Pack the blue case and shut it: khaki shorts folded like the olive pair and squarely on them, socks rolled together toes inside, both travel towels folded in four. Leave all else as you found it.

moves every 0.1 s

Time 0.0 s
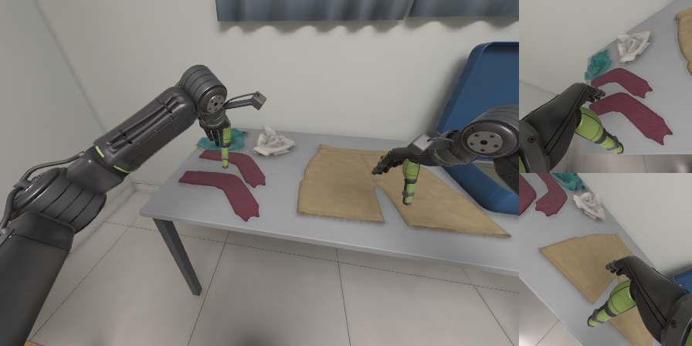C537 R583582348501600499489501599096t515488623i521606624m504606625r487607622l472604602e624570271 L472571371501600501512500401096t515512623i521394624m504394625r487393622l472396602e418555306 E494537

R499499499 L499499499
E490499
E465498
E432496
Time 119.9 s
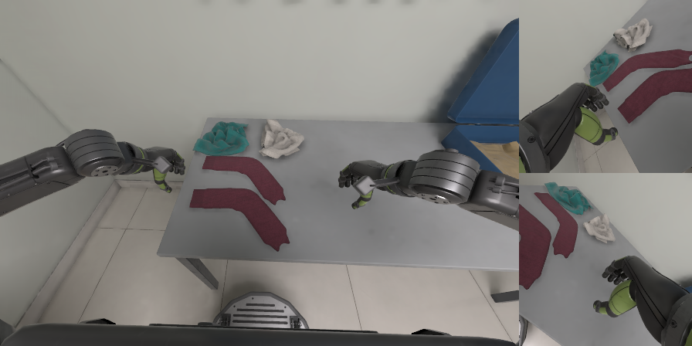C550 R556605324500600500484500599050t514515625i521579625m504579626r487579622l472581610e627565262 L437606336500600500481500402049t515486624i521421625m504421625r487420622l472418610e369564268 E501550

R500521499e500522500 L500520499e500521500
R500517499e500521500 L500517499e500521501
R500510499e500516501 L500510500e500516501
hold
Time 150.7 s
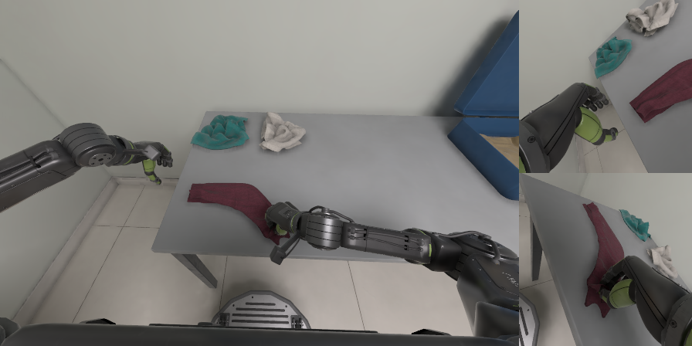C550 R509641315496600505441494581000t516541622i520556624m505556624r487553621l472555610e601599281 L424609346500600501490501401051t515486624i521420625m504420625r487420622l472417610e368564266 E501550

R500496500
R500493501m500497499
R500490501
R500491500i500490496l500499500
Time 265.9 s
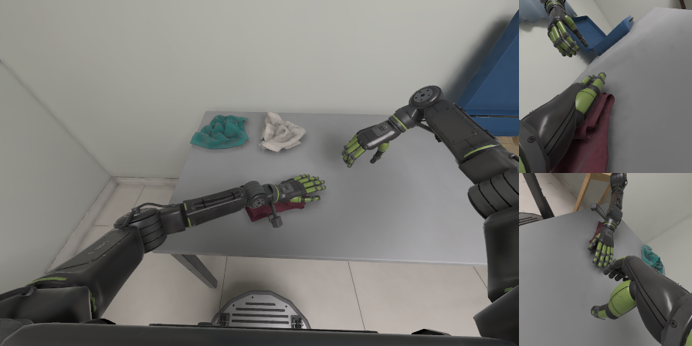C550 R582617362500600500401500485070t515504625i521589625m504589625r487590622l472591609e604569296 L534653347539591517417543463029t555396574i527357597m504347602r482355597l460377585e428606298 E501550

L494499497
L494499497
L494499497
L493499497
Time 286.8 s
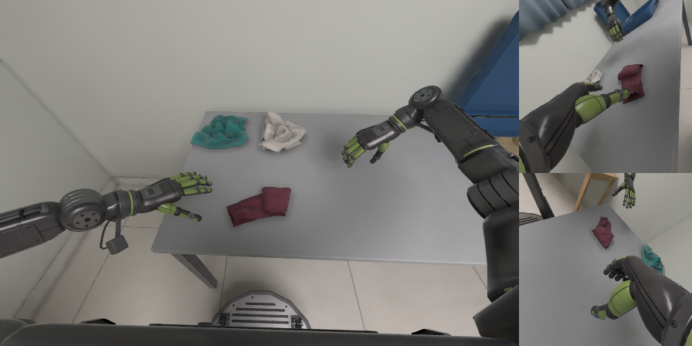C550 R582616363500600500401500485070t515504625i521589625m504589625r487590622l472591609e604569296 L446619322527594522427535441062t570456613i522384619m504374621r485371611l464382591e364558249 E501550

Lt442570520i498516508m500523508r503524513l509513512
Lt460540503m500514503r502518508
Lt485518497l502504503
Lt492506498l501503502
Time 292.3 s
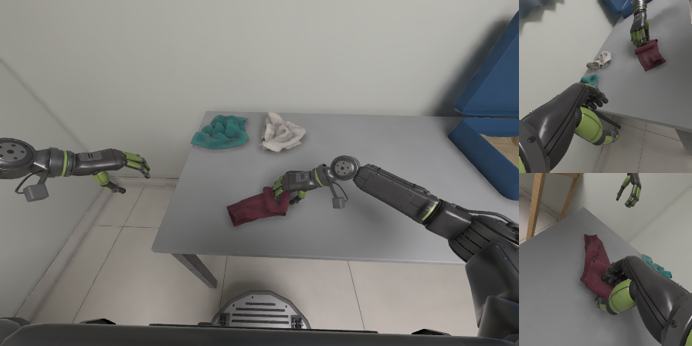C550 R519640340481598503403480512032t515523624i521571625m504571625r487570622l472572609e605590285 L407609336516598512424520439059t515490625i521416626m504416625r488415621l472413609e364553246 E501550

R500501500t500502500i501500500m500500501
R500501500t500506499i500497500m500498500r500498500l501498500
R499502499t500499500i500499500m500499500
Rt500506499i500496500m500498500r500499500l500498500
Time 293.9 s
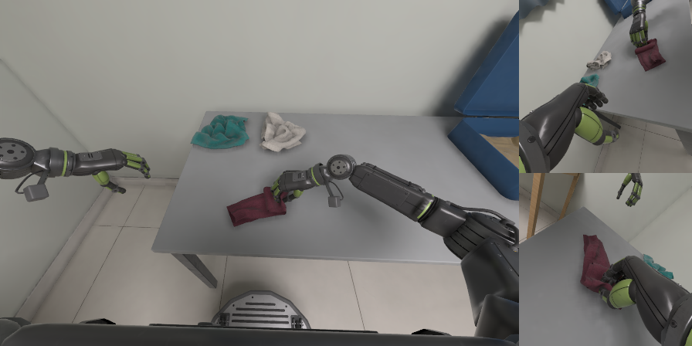C550 R517640340482598502402482512004t516543621i521561624m504562624r488560622l472562609e603590287 L407609336516598512424520439059t515490625i521416626m504416625r488415621l472413609e364553246 E501550

Rt501507498i499494499r500498500l500498500
Ri499493498m500497499l500498500
R501503499500500499500r500498500
Rt501508497m500496499l500499500
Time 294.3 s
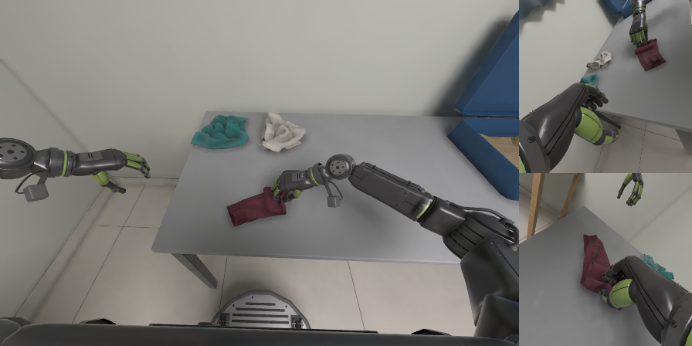C550 R517640340483599503402483512003t516542622i521560625m504561624r488558622l473560609e603590287 L407609336516598512424520439059t515490625i521416626m504416625r488415621l472413609e364553246 E501550

hold
Ri500493498
Rt501509497
hold
Rr500499500l500499500
Ri500492498
hold
Rm500496499
Rr500499500
Rt501510496
R502502499l500499500
R501501499499499497500
R500498499499499495500
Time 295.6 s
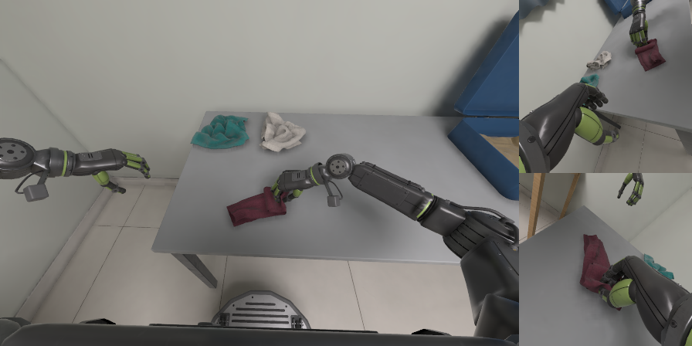C550 R517640340484599502402484512003t516542622i521560625m504560625r487556622l472558609e603590288 L407609336516598512424520439059t515490625i521416626m504416625r488415621l472413609e364553246 E501550

R499495499499499494500i499492497
R498492498498499493500
R496490499498498492500
R496489499499497491500
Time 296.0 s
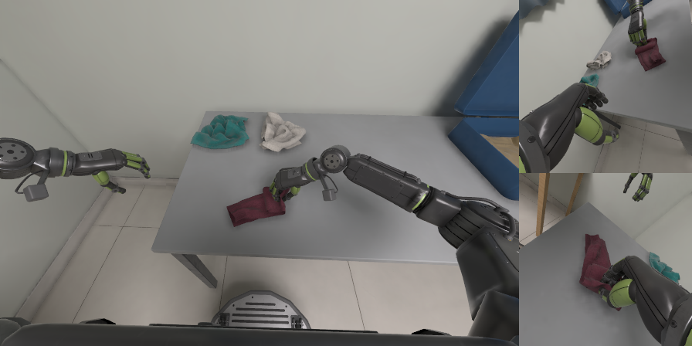C550 R517637340493600500401493511003t516542622i521560625m504560625r488556622l472557609e600587292 L407609336516598512424520439059t515490625i521416626m504416625r488415621l472413609e364553246 E501550

R495490498499497492500
R495490498500497492500
R493490498500497492500
R492490499500497492500
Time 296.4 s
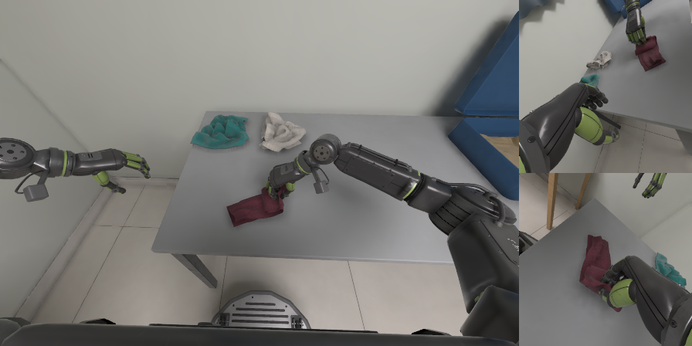C550 R514633340507600499400507506003t516542622i521560625m504560625r488556622l472557609e596583298 L407609336516598512424520439059t515490625i521416626m504416625r488415621l472413609e364553246 E501550

R492492499499497492500
R492494498500497492500
R491495498500496492500
R490495498500495492500
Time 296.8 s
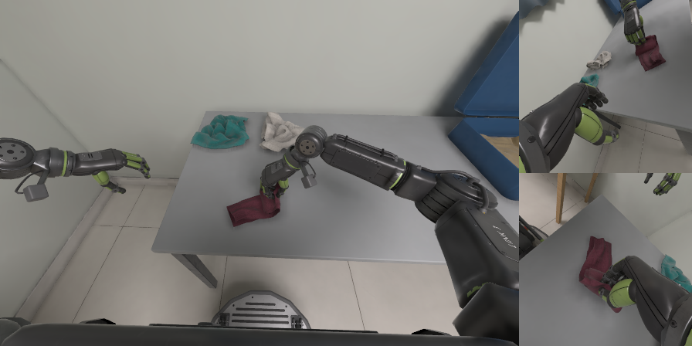C550 R511631339518598499402518502003t516542622i521560625m504560625r488556622l472557609e589580304 L407609336516598512424520439059t515490625i521416626m504416625r488415621l472413609e364553246 E501550

R490495498500496493500
R489496497501496493500
R489497497501496493500
R490497498500496494500
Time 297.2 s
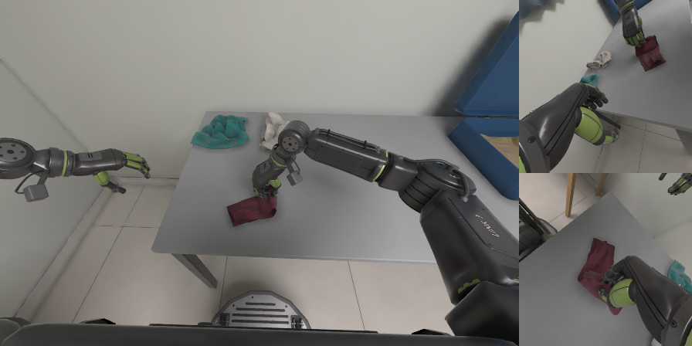C550 R506629339530595502405530495003t516542622i521560625m504559625r488556622l472557609e581577308 L407609336516598512424520439059t515490625i521416626m504416625r488415621l472413609e364553246 E501550

R492498498500497495500e486492508
R494499498500498497500
hold
hold
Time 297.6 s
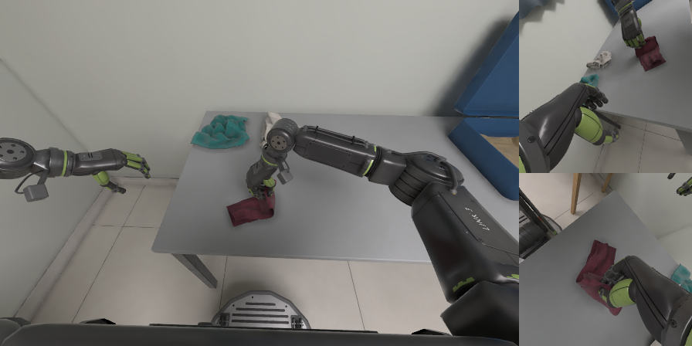C550 R504628339535594502407535492003t516542622i521560625m504559625r488556622l472557609e577575311 L407609336516598512424520439059t515490625i521416626m504416625r488415621l472413609e364553246 E501550

R501499499500500500500
hold
hold
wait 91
R500499499501500498500
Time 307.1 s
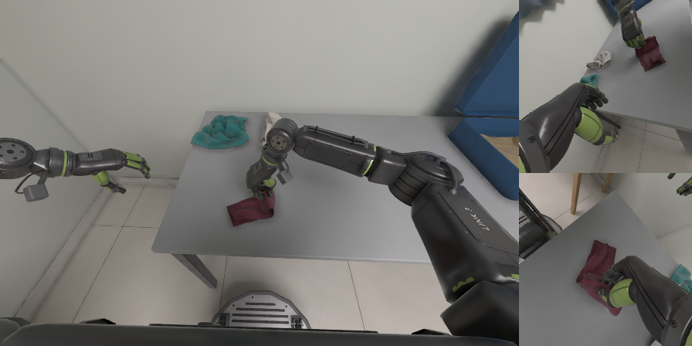C550 R503628339535594502407535492003t516542622i521560625m504559625r488556622l472557609e577575311 L407609336516598512424520439059t515490625i521416626m504416625r488415621l472413609e364553246 E501550

R500499499501499496500
R498500499501498494500
R497500498501498492500
R497501498501499492500
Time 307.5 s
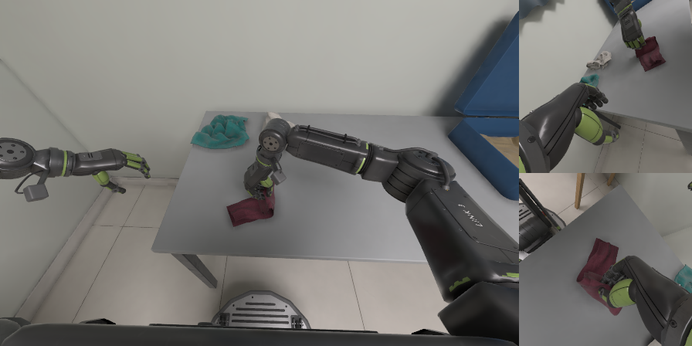C550 R503629339541591504409541491003t516542622i521560625m504559625r488556622l472557609e573573313 L407609336516598512424520439059t515490625i521416626m504416625r488415621l472413609e364553246 E501550

R497501498501499492500
R497501498501498492500
R497501498502498491500
R496501498502498491500
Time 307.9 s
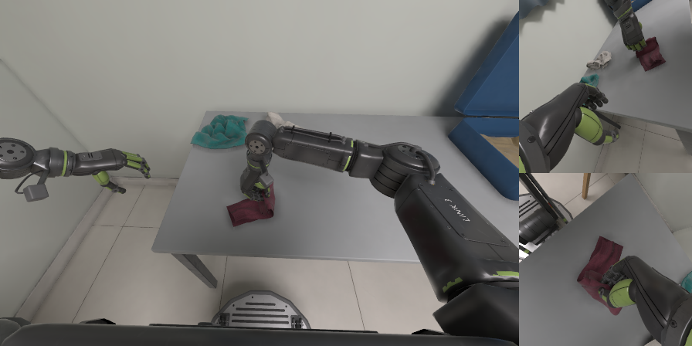C550 R502629338554584507417554489003t516542622i521560625m504559625r488556622l472557609e566572314 L407609336516598512424520439059t515490625i521416626m504416625r488415621l472413609e364553246 E501550

R495501498501498492500
R495502498501498492500
R495503497502498492500
R494503497502498492500
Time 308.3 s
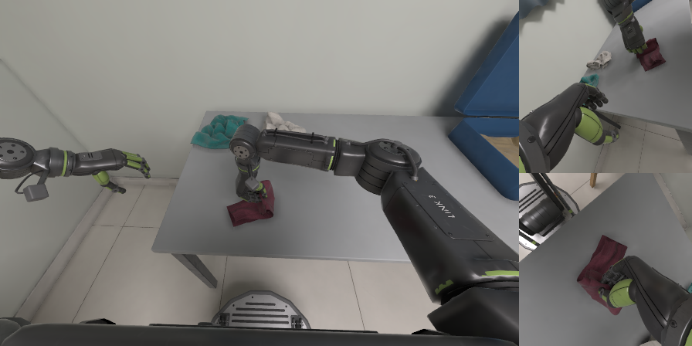C550 R500630338562578510423563488003t516542622i521560625m504559624r488556622l472557609e558570316 L407609336516598512424520439059t515490625i521416626m504416625r488415621l472413609e364553246 E501550

R493503497501498492500
R493503497501498492500
R493503497501497493500
R492503496502497494500
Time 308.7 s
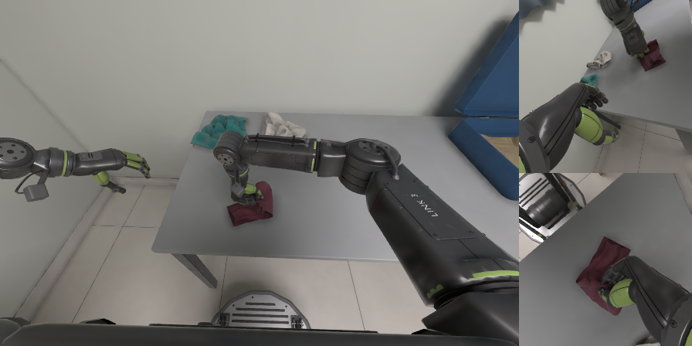C550 R497632337572568514433573487003t516542622i521559625m504559624r488556622l472557609e549570316 L407609336516598512424520439059t515490625i521416626m504416625r488415621l472413609e364553246 E501550

R492502496502498495500
R493502496501498495500
R493503496501498496500
R493503496501498496500e484507496
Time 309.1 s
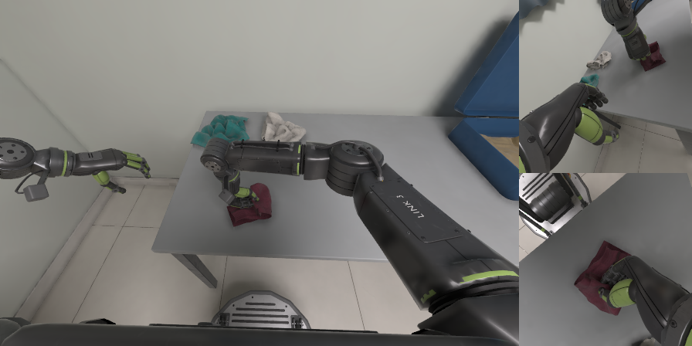C550 R493633336576562518439578486003t516542622i521559625m504559624r488556622l472557609e542570315 L407609336516598512424520439059t515490625i521416626m504416625r488415621l472413609e364553246 E501550

R494503496501499496500e485510495
R495502497501499497500
R496501497
R498500498500499499500
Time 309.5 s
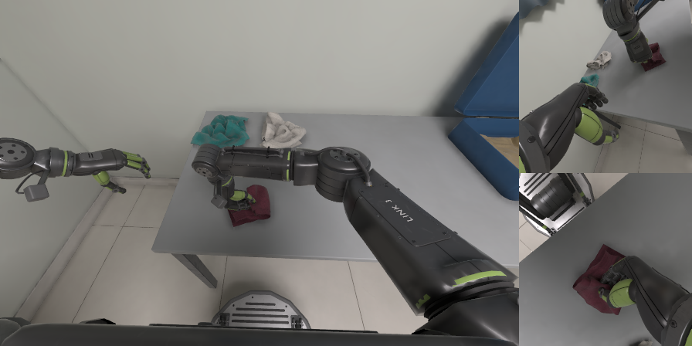C550 R491634335579559519443581486002t516542622i521559625m504559624r488556622l472557609e537573314 L407609336516598512424520439059t515490625i521416626m504416625r488415621l472413609e364553246 E501550

hold
hold
hold
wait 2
R502499499
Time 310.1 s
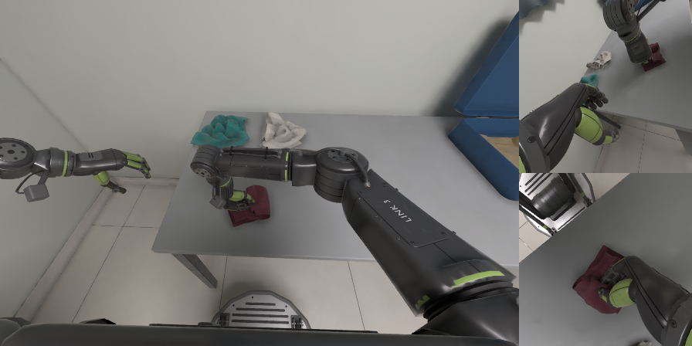C550 R490634335579558520444581486002t517542622i521559625m504559624r488556622l472557609e537573313 L407609336516598512424520439059t515490625i521416626m504416625r488415621l472413609e364553246 E501550

hold
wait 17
R501500499
R501501499t500510496
R501502499t500509497i500493498
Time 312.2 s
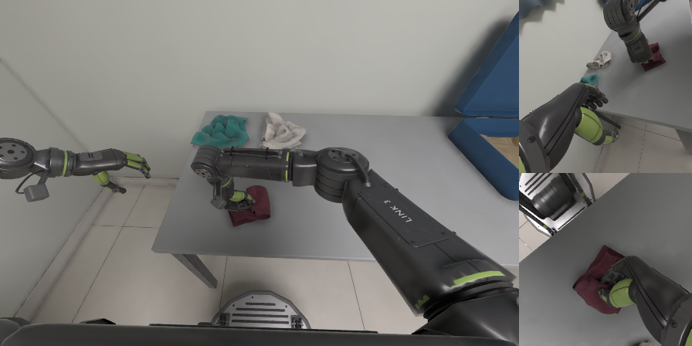C550 R491635335579558520444581486002t516542622i521559625m504559624r488556622l472557609e537573313 L407609336516598512424520439059t515490625i521416626m504416625r488415621l472413609e364553246 E501550

R501502499
Rt500505499i500495499m500499500r500501500l500502500
Rt499495500i500501500m500502500r500506500l500506500
R502498500t499489501i500504500m500504500r500508500l500508500
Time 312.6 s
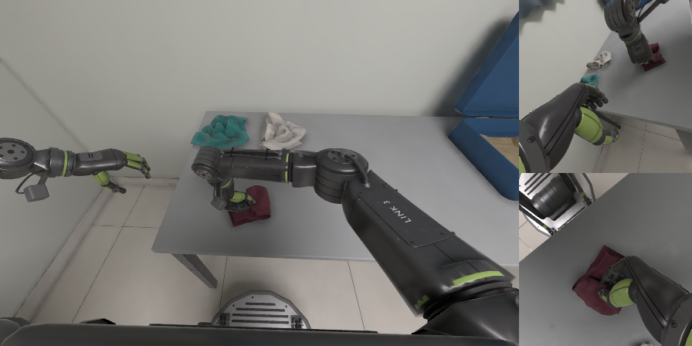C550 R491635335579558520444581486004t516540623i521559625m504560625r488558622l472560609e537574313 L407609336516598512424520439059t515490625i521416626m504416625r488415621l472413609e364553246 E501550

R503497500t499488501i500506500m500505500r500507500l500508500
R504496500t499489502i500507501m500506501r500506500l500507500
R503495500t500492501i500506501m500506501r500506500l500506500
R502495499500500501500i500504500r500505500
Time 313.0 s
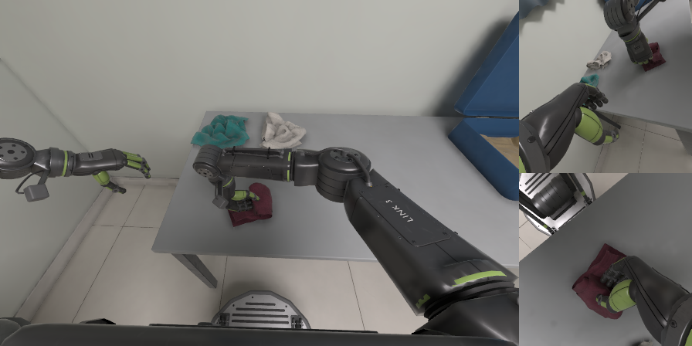C550 R492634335579558520444581486025t515526625i521567626m504567625r487567622l472569609e538573314 L407609336516598512424520439059t515490625i521416626m504416625r488415621l472413609e364553246 E501550

R501495499t500496500i500504500m500504500r500504500l500504500
R499495499500500502500r500503500
R497495498500501502500t500496500i500504500m500504500r500504500l500504500
R496495497499501502500
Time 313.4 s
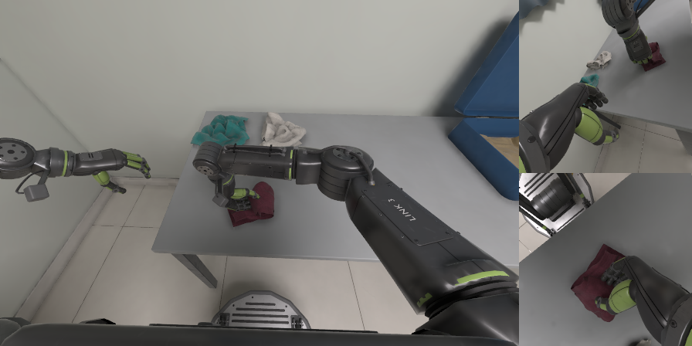C550 R491633335578560519442580486034t515522625i521571626m504571625r487572622l472574609e539572314 L407609336516598512424520439059t515490625i521416626m504416625r488415621l472413609e364553246 E501550

R495494497499500502500t500497500i500503500m500503500r500503500l500503500
R494492498500500504500
R493490498499500505500t500497500i500503500m500503500r500503500l500503500
R494488497499500505500i500502500r500502500
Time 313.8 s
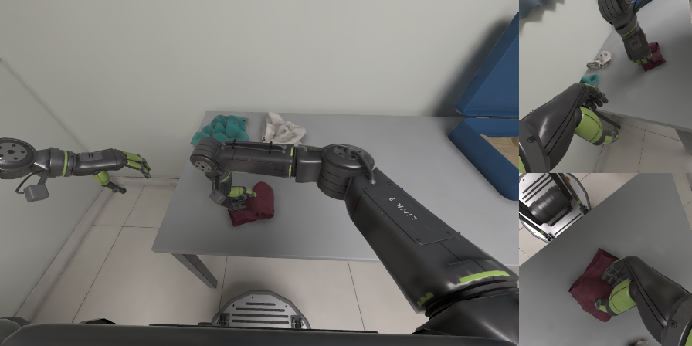C550 R488630334574564518437576485040t515519625i521575626m504575625r487575622l472577609e539572314 L407609336516598512424520439059t515490625i521416626m504416625r488415621l472413609e364553246 E501550

R495487497499500505500i500502500r500502500
R498486498498500508500
R501486500498501510500t500499500m500501500l501501500
R504485500498501511500e521492504
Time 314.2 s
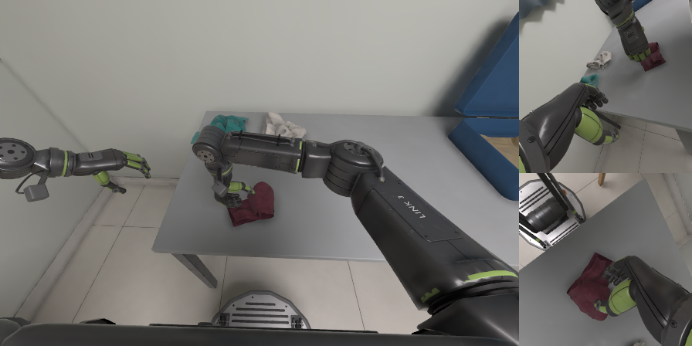C550 R486625334567573516429569483044t515518625i521577626m504576626r487577622l472579609e543571315 L407609336516598512424520439059t515490625i521416626m504416625r488415621l472413609e364553246 E501550

R506485500497501512500t500499500i500501500l500501500e524489504
R508486500497501513500e526492503
R508487501497501513500
R509490501497501513500
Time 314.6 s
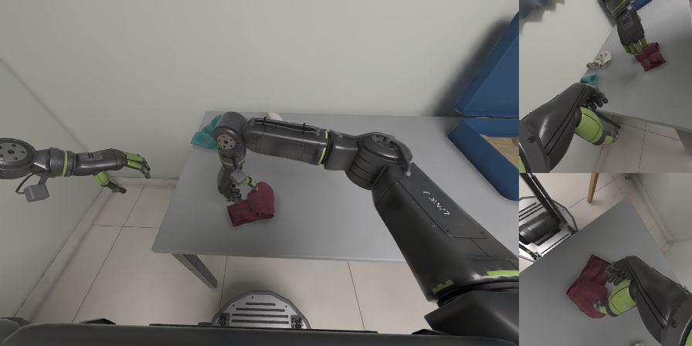C550 R488620334554583513419555482045t515517625i521577626m504577626r487577622l472580609e555568316 L407609336516598512424520439059t515490625i521416626m504416625r488415621l472413609e364553246 E501550

R509493501497501513500
R510494501497501513500
R512494502497502513500
R514495502498502513500
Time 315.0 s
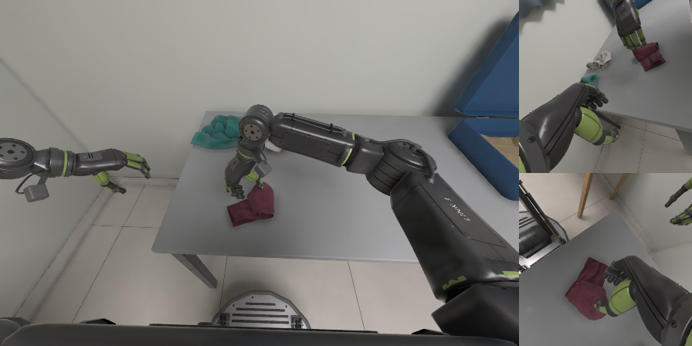C550 R491618335535594507408535481045t515517625i521577625m504577626r487577622l472580609e566571314 L407609336516598512424520439059t515490625i521416626m504416625r488415621l472413609e364553246 E501550

R516496503498502513500
R517496503497502513500
R517497503497502513500
R518497504498502513500
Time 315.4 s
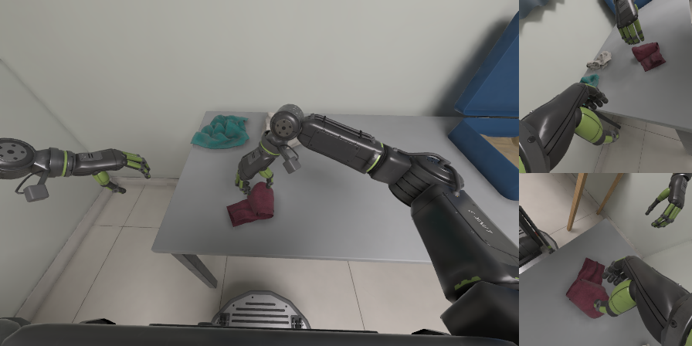C550 R496616336518598503403518483045t515517625i521577625m504577626r487577622l472580609e579576310 L407609336516598512424520439059t515490625i521416626m504416625r488415621l472413609e364553246 E501550

R519498504498502512500
R516498503498501510500
R512499501499500507500
R506499501499500504500
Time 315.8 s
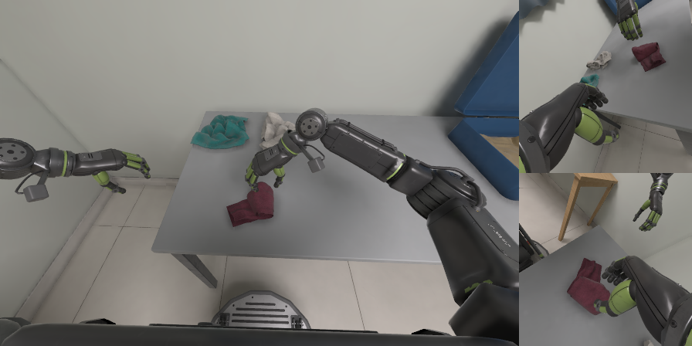C550 R503616338501600500401501485045t515517625i521577625m504577626r487577622l472580609e587580304 L407609336516598512424520439059t515490625i521416626m504416625r488415621l472413609e364553246 E501550

hold
hold
hold
R499500498
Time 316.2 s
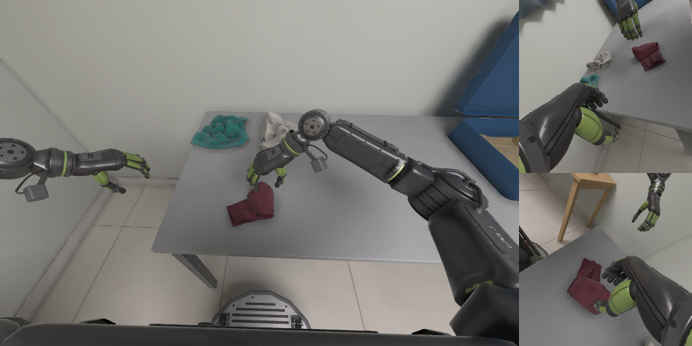C550 R503616338500600500401499485045t515517625i521577625m504577626r487577622l472580609e588581304 L407609336516598512424520439059t515490625i521416626m504416625r488415621l472413609e364553246 E501550

R496501497501499499500i500499500l500499500
R492502496501498498500
R489502496500498498500t500501500m500499500r500499500
R488503496500498498500i500499500
